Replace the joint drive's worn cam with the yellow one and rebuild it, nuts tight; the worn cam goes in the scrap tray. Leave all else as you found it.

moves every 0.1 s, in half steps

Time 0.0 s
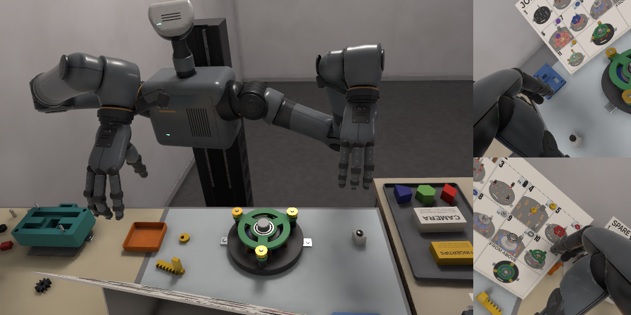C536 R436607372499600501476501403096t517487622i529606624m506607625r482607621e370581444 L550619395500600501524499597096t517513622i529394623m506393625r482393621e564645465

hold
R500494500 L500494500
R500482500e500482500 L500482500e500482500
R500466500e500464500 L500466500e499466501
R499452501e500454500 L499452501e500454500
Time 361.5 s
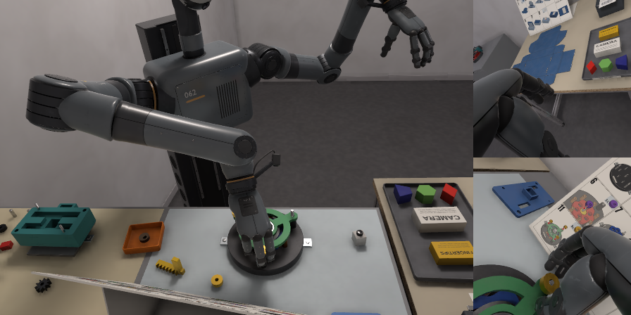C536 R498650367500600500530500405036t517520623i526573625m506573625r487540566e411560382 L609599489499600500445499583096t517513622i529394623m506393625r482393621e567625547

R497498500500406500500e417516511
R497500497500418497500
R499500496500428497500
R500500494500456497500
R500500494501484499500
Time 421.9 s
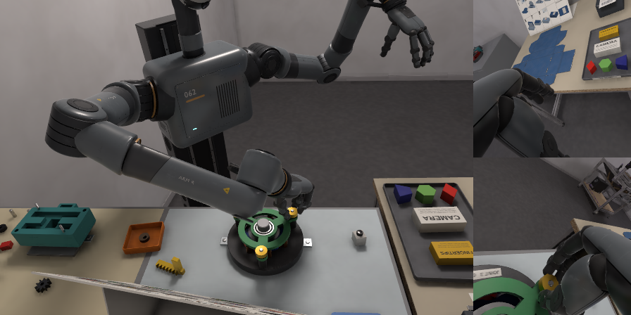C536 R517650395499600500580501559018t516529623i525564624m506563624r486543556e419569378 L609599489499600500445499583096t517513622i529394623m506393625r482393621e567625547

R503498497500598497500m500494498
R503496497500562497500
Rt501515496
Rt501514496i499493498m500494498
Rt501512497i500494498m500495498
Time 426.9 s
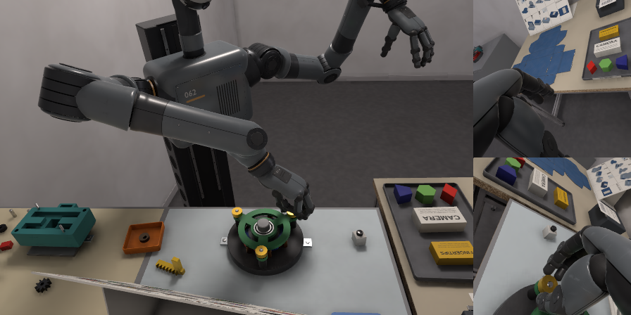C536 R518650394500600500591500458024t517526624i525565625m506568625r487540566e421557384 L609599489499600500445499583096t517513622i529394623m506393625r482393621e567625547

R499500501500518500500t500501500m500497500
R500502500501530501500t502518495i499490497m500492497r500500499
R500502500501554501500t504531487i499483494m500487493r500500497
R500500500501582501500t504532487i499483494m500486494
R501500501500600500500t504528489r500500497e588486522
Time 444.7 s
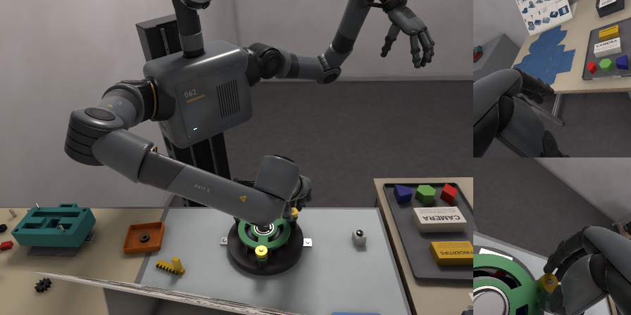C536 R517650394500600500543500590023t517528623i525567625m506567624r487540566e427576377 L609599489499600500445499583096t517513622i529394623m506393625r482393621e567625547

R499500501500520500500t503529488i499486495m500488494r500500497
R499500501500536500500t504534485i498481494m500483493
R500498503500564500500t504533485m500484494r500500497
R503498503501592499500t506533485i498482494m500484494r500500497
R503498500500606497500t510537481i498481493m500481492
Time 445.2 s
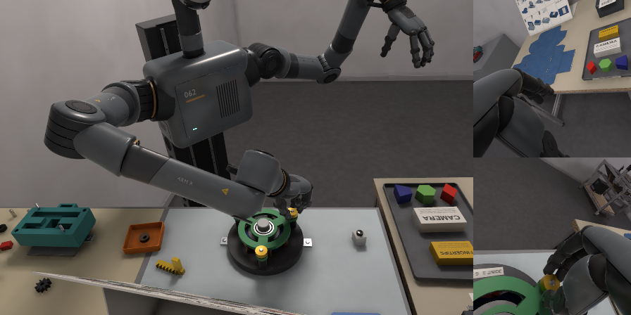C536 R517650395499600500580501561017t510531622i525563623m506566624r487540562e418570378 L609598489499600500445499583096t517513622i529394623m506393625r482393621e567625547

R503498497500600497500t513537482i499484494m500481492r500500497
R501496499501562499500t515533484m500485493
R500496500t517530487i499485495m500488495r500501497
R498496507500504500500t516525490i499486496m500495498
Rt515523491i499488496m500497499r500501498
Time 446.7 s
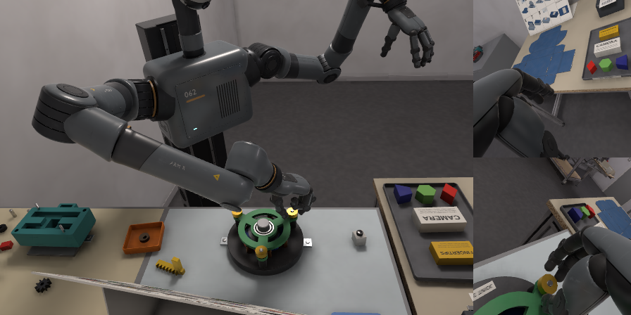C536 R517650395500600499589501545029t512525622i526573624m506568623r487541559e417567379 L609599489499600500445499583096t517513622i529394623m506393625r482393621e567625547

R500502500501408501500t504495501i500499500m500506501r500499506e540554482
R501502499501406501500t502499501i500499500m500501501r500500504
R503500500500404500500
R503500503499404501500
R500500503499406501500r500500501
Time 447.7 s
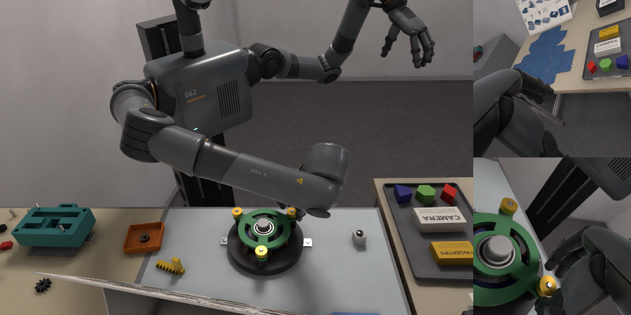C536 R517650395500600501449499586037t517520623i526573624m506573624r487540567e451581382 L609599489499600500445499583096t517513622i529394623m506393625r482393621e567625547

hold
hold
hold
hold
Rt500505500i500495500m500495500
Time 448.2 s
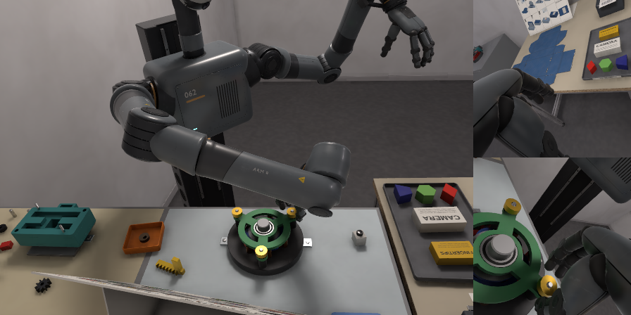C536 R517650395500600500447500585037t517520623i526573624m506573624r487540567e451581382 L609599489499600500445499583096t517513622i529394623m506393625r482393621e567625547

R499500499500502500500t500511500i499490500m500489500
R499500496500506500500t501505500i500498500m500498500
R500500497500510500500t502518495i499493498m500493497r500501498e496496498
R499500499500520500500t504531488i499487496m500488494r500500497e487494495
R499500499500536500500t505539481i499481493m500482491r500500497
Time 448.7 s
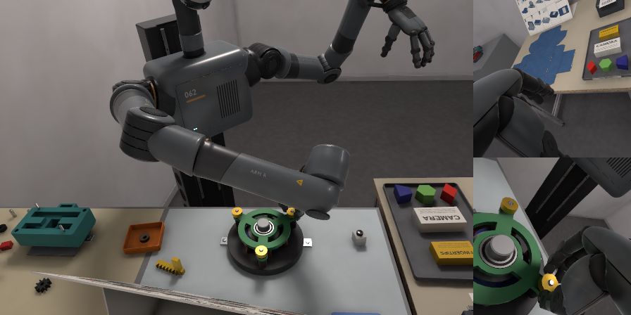C536 R517650394500600500455500589018t516530622i525565624m506564623r487541565e450580382 L609599488499600500445499583096t517513622i529394623m506393625r482393621e567625547

R497498500500566500500m500485493r500500497
R499498501501592499500t507538481i498480493m500482492r500500497
R500498500501604499500t510538482i498481493m500481492r500500497
R500498500501600499500t514536482r500500497e413476488
R499498499501564499500t516533485i499483494m500484493
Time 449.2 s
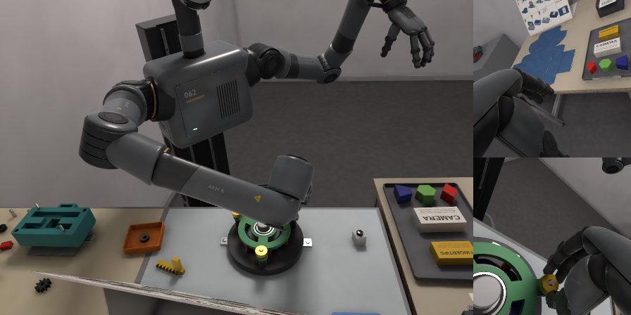C536 R518650394500600500531500595013t507533621i525564624m506562623r487540560e431578377 L609599489499600500445499583096t517513622i529394623m506393625r482393621e567625547

R497498497501524499500t517529488i499485495m500488495r500501497
Rt517524491i499487496m500493497
Rt516520493i499488496m500496498
R491498502t511513496i499491498m500499500r500501499
Rt502505499i500496499m500499500r500500501 L496498501
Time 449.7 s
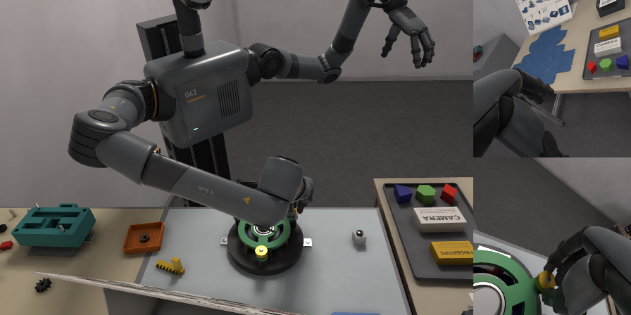C536 R518650393500600501541499591014t514533622i525568625m506560622r487542557e428577376 L609599489499600500444499583096t517513622i529394623m506393625r482393621e567625547

R493498504499500501500t496501499i500499499m500499499
Rt496500499i500500499m500499499
Rt498500499i500501500m500500499
Rt500499499i500501500m500501499
R494500503500498500500t501493500i500505500m500505500r500499501
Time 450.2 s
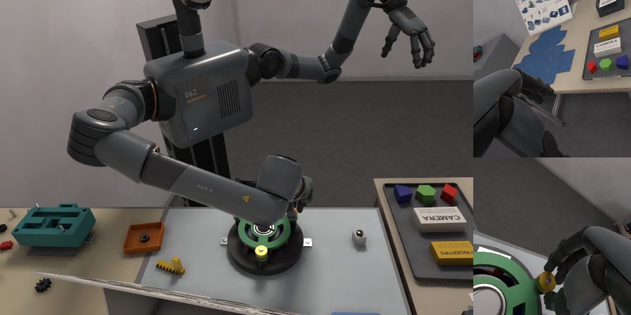C536 R518650394500600500542500591018t509531621i526569624m506562623r487541558e428576377 L609599488499600500445499583096t517513622i529394623m506393625r482393621e567625547

Rt505488502i501507500m500510501r500499504
Rt506490502i500505500m500511501r500499506
Ri500501500m500508501r500500506
Rt503499501i500498500m500502501r500500504
hold
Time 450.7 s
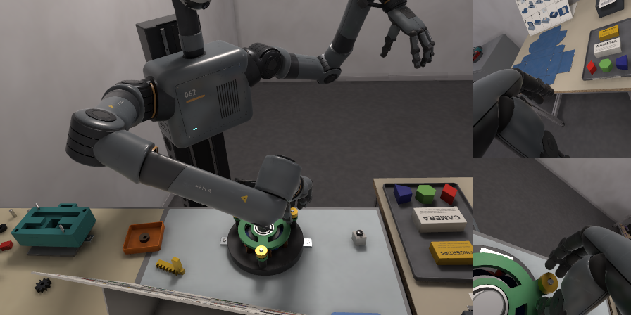C536 R517650394500600500542500591038t516520623i526575624m506574624r487540565e428576377 L609599488499600500445499583096t517513622i529394623m506393625r482393621e567625547

Rr500500501
Rr500500501
hold
Rt500503500i500498500m500498500
R499500501t500509500i499493500m500492500
R499500501500502500500t500505500i499495500m500495500
R499500501500506500500t501511497i500496499m500495498r500500499
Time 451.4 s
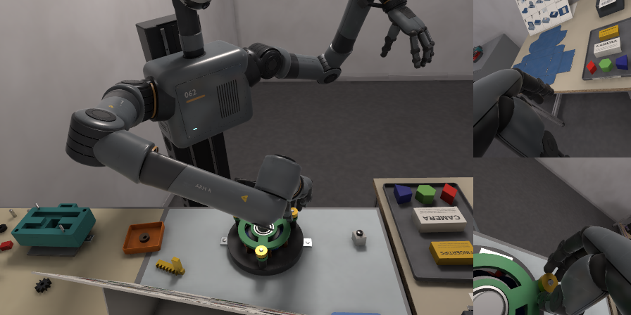C536 R517650394500600500542500591024t517527624i525568624m506567624r487540567e428576377 L609599489499600500445499583096t517513622i529394623m506393625r482393621e567625547

R500500503500510500500t500501500i500499500m500498500r500500501
R500498503500520500500t500498501i500497501m500496501r500500501
R498498504500536500500t500497501i500502501m500497501
R499500501501566499500t501506498i500498499m500498499r500500499
R497498500500592497500t502524492i499491496m500491495r500500497
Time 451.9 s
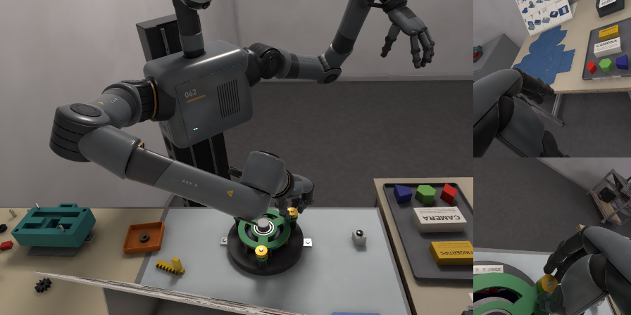C536 R517650394499600500574501567021t516528623i525566624m506564624r487540567e421573377 L609599489499600500445499583096t517513622i529394623m506393625r482393621e567625547

R497498500500600497500t505537484i499483494m500485492 L499498501
R500496503501598499500t507539481i498481493m500482491r500500497
R501494501501564499500t509538481i498481493m500480490r500500497
R501494499500524497500m500478490r500500497
R502494496t515536483i499485494m500480490r500500497
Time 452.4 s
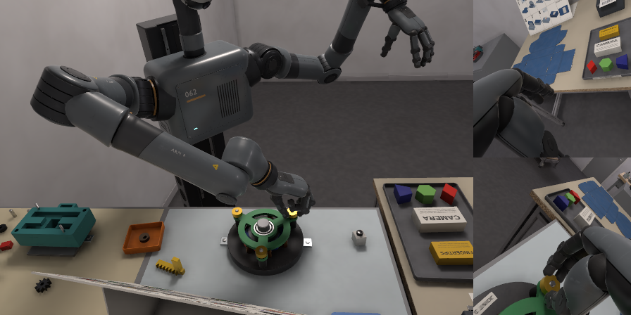C536 R517650395500600500598500517016t508531622i525563623m506565624r487540562e418558383 L609599489499600500445499583096t517513622i529394623m506393625r482393621e567625547

Rt516533486i499488496m500482492r500500497
Rt513525491i499491497m500487495
Rt504510498i500496499m500495498r500500501
R502494496500500500500t499500500i500499500m500500499
R502494496500498500500t499499500i500501500m500501500
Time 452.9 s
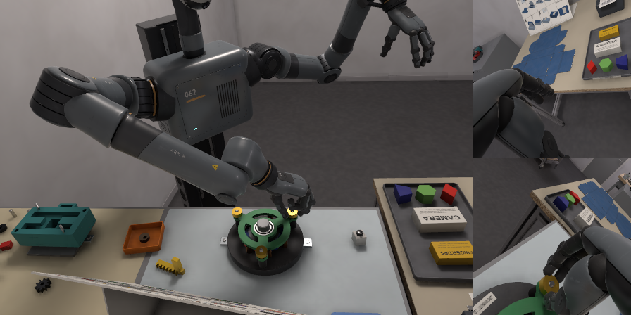C536 R517650395500600500598500518020t509529623i525565624m506566624r487540561e418558383 L609599489499600500445499583096t517513622i529394623m506393625r482393621e567625547

R500496497500492500500t499499500i500501500m500501500
R499498499499480501500t500499499i500501499m500502500
R499500499499468501500t501495499i500504500m500505500r500500501
R499502499499444501500t504492500i501509500m500507500r500500503
R500502500499418501500t506493501i501510501m500505500r500500504
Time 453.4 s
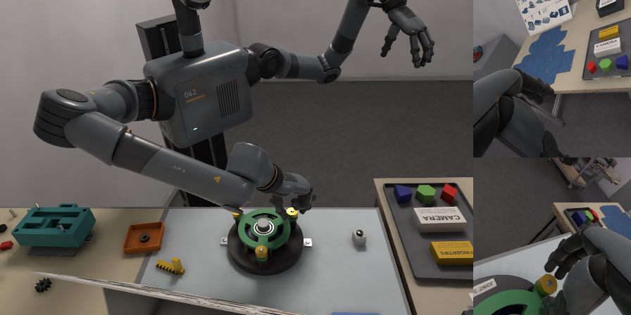C536 R517650395500600499586501550033t511523622i526572624m506572624r487540563e416567379 L609599489499600500445499583096t517513622i529394623m506393625r482393621e567625547

R500502500500408500500t506496502i500505501r500500504
R501502501501406501500t504499501i500500501
R500502503500404503500i500497500e574526497
R501500504499404501500t501500500
R503500503499406501500t501500500
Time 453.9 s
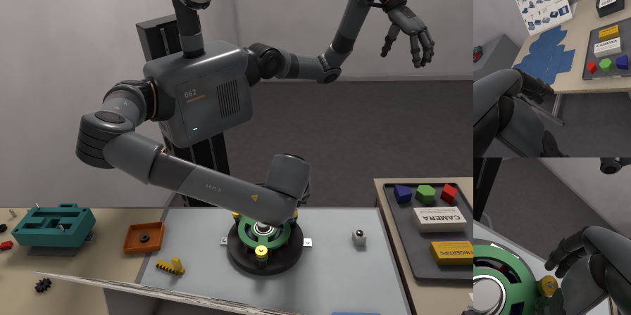C536 R517649395501600500515500599036t516520623i526573625m506573624r487540566e432578377 L609599489499600500445499583096t517513622i529394623m506393625r482393621e567625547

R501500501499406501500
R500500503499404501500
R500500503497408503500
R500500503497440503500
R500500500
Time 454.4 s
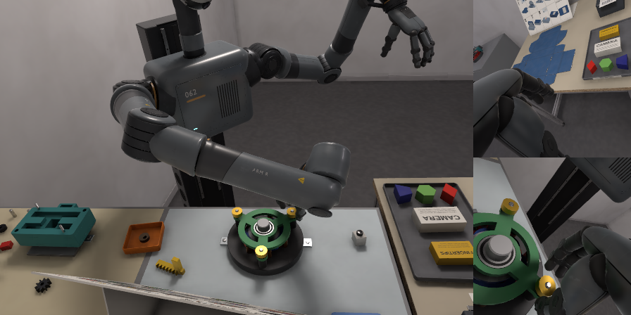C536 R517649395500600501448499585036t517520623i526573624m506573624r487540566e450581382 L609599489499600500445499583096t517513622i529394623m506393625r482393621e567625547

R499500499497496500500
hold
Rt500497500i500503500m500503500
R500484500t500492500i501508500m500508500
R499464501t500489500i501511500m500511500
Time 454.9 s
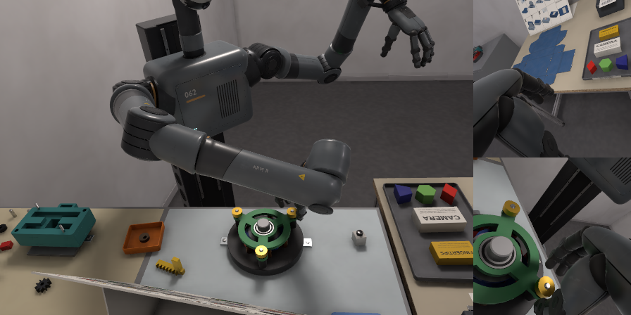C536 R517647395500600500447500585046t517516624i526578625m506578624r487540566e451580382 L609599489499600500445499583096t517513622i529394623m506393625r482393621e567625547

R491446505t500491500
R483438511
R473430515e470454500
R467426520
R468436519
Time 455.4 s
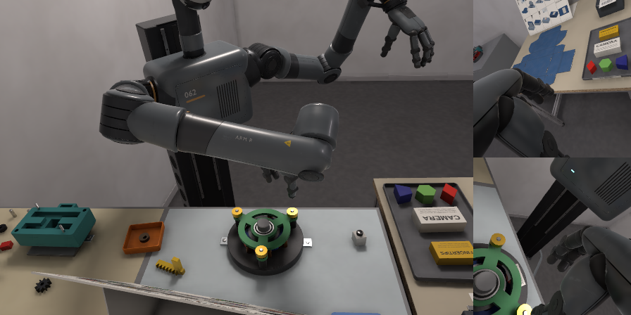C536 R511629398501600499447501585059t517509624i527584624m506585624r487540566e444570382 L609599489499600500445499583096t517513622i529394623m506393625r482393621e567625547

R474450516501500501500
R486472508
R496492501
hold
hold
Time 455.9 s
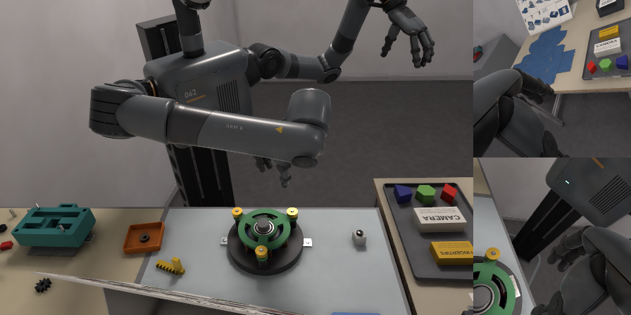C536 R508624399500600500447500585059t517509624i527584624m506585624r487540566e440567382 L609599489499600500445499583096t517513622i529394623m506393625r482393621e567625547

hold
hold
hold
hold
hold
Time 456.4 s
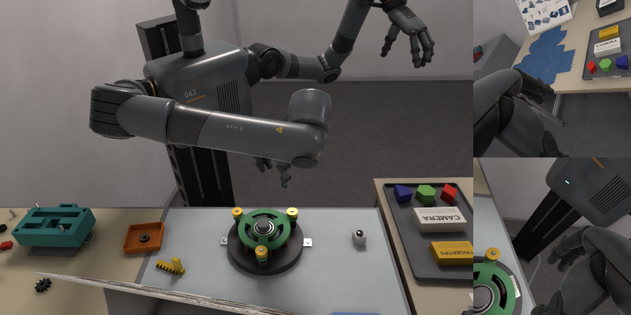C536 R508625399500600500447500585059t517509624i527584624m506585624r487540566e440567382 L609599489499600500445499583096t517513622i529394623m506393625r482393621e567625547

hold
hold
hold
hold
hold
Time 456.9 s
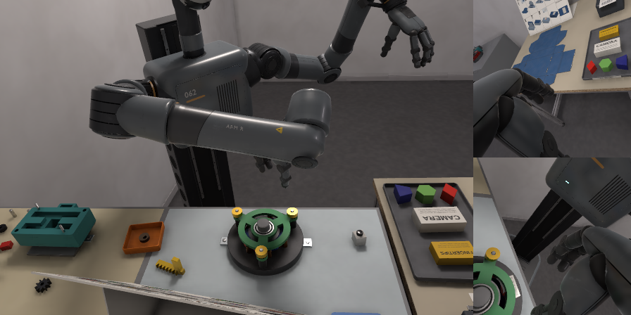C536 R508625399500600500447500585059t517509624i527584624m506585624r487540566e440567382 L609599489499600500445499583096t517513622i529394623m506393625r482393621e567625547

done
